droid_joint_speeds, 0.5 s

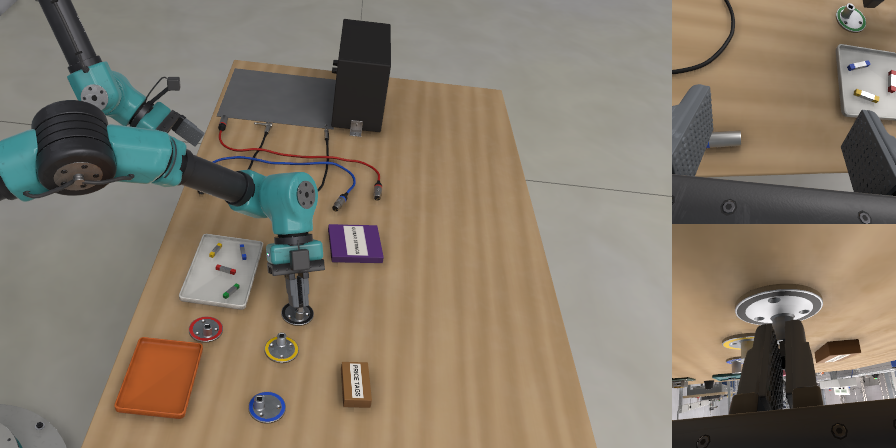R joints -11 64 70 -60 71 127, 801 -211 36, 6 -58 -81, 99 12 0, 7. L joints -14 28 129 8 -32 156, 604 142 135, 80 -31 -51, -34 -94 5, 94. Camera 637 -1131 949, 18 77 -62, 98 -16 9

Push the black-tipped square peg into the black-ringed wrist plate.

[-0.01, -0.02, 0.00, 0.01, 0.01, -0.01, 0.79, 0.00, 0.00, 0.00, 0.00, 0.00, 0.00, 0.00]
